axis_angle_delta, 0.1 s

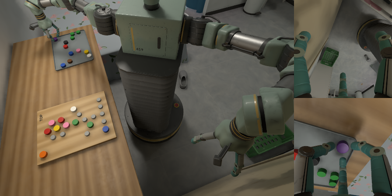R -147 -796 816, 0 0 -100, -92 -39 0, 41, tips 0 -28 146, 24 14 146, -25 14 147. L 495 329 1042, 0 0 -100, 0 -100 0, 142, tips 0 82 147, 71 -41 147, -71 -41 147. Base. Camera 683 151 1574, -50 -15 -85, -23 97 -4

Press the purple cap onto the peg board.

right position: 0.0 0.0 -1.5; rotation: -0.32 -0.40 0.86 0.4; gripper: 2.8; thumb: 0.0 0.7 0.0; index: -0.4 -0.3 0.0; middle: 0.5 -0.2 -0.1
left position: 0.0 0.0 0.0; rotation: -0.74 0.68 -0.05 0.1
